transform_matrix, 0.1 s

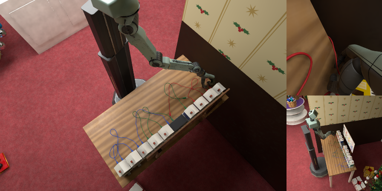R 640 304 11, 52 -39 -76, 46 88 -13, 11, tips 23 35 129, 24 77 131, 8 53 89, -13 48 80. Base. Camera 637 -549 1485, -26 28 -92, 80 60 -4
matrix: -0.717 0.461 0.523 0.640 0.279 0.877 -0.390 0.304 -0.639 -0.134 -0.758 0.011; gripper: 0.011; thumb: 0.023 0.035 0.129; index: 0.024 0.077 0.131; middle: 0.008 0.053 0.089; ring: -0.013 0.048 0.080
base: 0.000 0.000 0.000

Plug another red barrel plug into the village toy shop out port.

matrix: -0.717 0.460 0.523 0.640 0.279 0.878 -0.389 0.304 -0.639 -0.133 -0.758 0.010; gripper: 0.005; thumb: 0.022 0.039 0.129; index: 0.024 0.072 0.131; middle: 0.008 0.053 0.090
